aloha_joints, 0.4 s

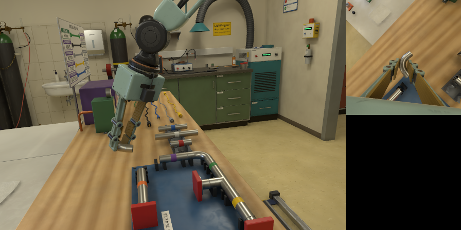R joints 16 40 93 -2 23 40, 957 -275 107, 38 -13 -91, -76 -60 -24, 30. Torso joints 59. Base. Camera 879 448 394, -13 -95 -29, -99 15 -6
[0.284, 0.704, 1.616, -0.034, 0.405, 0.694, 0.17, 0.059, 0.000, 0.000, 0.000]

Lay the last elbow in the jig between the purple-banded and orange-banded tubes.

[0.267, 0.696, 1.597, -0.094, 0.499, 1.070, 0.00, 0.059, 0.000, 0.000, 0.000]
